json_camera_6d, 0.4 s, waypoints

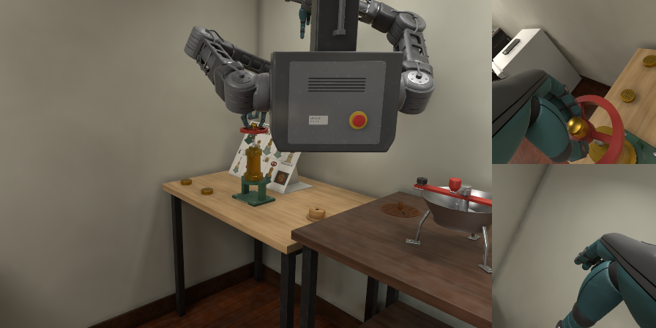R 229 -536 1558, 0 70 72, 20 -70 68, 96, tips 15 -12 123, 21 106 124, 4 106 125, -13 107 122. L 34 -160 1592, 0 97 25, 98 -6 20, 36, tips 15 -21 124, 24 -72 125, 6 -72 125, -10 -41 66. Base. Camera 564, 0 -97 -25
{"right": {"position": [0.229, -0.536, 1.558], "rotation": [-0.979, -0.146, 0.140, 0.202, -0.702, 0.683], "gripper": 0.096, "thumb": [0.015, -0.012, 0.123], "index": [0.021, 0.106, 0.124], "middle": [0.004, 0.106, 0.125], "ring": [-0.013, 0.107, 0.122]}, "left": {"position": [0.034, -0.160, 1.592], "rotation": [-0.208, -0.248, 0.946, 0.978, -0.055, 0.200], "gripper": 0.036, "thumb": [0.015, -0.021, 0.124], "index": [0.024, -0.072, 0.125], "middle": [0.006, -0.072, 0.125], "ring": [-0.010, -0.041, 0.066]}, "base": [0.000, 0.000, 0.000]}

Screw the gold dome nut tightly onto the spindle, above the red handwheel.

{"right": {"position": [0.229, -0.536, 1.558], "rotation": [-0.979, -0.146, 0.139, 0.202, -0.702, 0.683], "gripper": 0.096, "thumb": [0.015, -0.012, 0.123], "index": [0.021, 0.106, 0.124], "middle": [0.004, 0.106, 0.125], "ring": [-0.013, 0.107, 0.122]}, "left": {"position": [0.033, -0.161, 1.592], "rotation": [-0.879, -0.124, 0.461, 0.478, -0.223, 0.850], "gripper": 0.036, "thumb": [0.015, -0.021, 0.124], "index": [0.024, -0.072, 0.125], "middle": [0.006, -0.072, 0.125], "ring": [-0.010, -0.041, 0.066]}, "base": [0.000, 0.000, 0.000]}
